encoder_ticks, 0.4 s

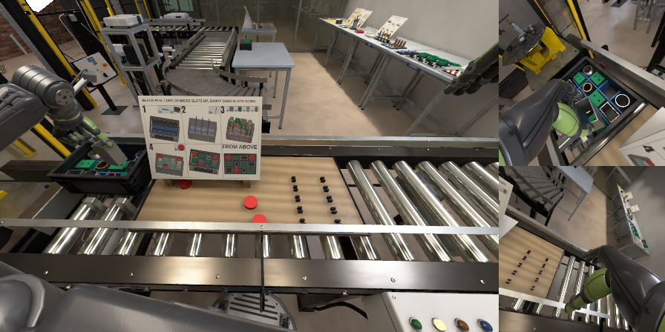R joints 139 64 -92 107 -82 97 -136, 405 -293 435, 0 0 -100, 100 0 0, 96, tips 15 -12 123, 21 106 124, 4 106 125, -13 107 122, -28 104 102. L joints 80 84 -67 96 60 -97 94, 434 567 210, 15 -16 -98, -11 -98 14, 36, tips 16 -12 125, 15 -81 125, 7 -45 63, -10 -43 55, -22 -42 50. Torso joints 460. Base. Head 10 47. Camera 101 16 555, 67 12 -73, 17 -98 0
3635,2774,1001,3265,1115,3154,496,96,15,-12,123,21,106,124,4,106,125,-13,107,122,-28,104,102,2962,2999,1291,3135,2733,944,3113,36,16,-12,125,15,-81,125,7,-45,63,-10,-43,55,-22,-42,50,460,0,0,2048,2162,2582

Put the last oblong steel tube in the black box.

3636,2776,1002,3267,1116,3155,496,96,15,-12,123,21,106,124,4,106,125,-13,107,122,-28,104,102,3011,2813,1218,2837,2577,979,3129,20,18,-38,120,18,-55,120,7,-45,63,-10,-42,56,-22,-42,50,460,0,0,2048,2162,2582
